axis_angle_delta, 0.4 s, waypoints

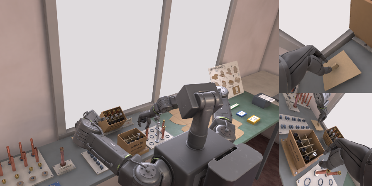R 500 -136 145, 4 0 -100, 89 46 3, 14, tips 12 21 105, 13 58 106, 6 36 59, -8 34 51, -18 33 46. L 724 126 64, 10 0 -100, -99 -10 -10, 9, tips 13 -24 105, 13 -54 106, 6 -36 63, -8 -34 56, -18 -33 51. Base. Camera -349 621 952, 68 -57 -46, -61 -79 8

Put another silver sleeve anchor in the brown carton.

right position: -2.4 -9.7 -0.7; rotation: -0.03 0.11 0.99 17.2; gripper: 1.3; thumb: 0.0 0.1 -0.1; index: 0.0 -0.1 0.0; middle: -0.1 0.1 0.3; ring: 0.0 0.0 0.4; little: 0.0 0.1 0.3
left position: 0.0 -0.1 0.0; rotation: 0.96 -0.25 0.11 0.1; thumb: 0.0 0.0 0.0; index: 0.0 0.0 0.0; middle: 0.0 0.0 0.0; ring: -0.1 0.0 0.0; little: 0.0 0.0 0.0
base: 0.0 0.0 0.0
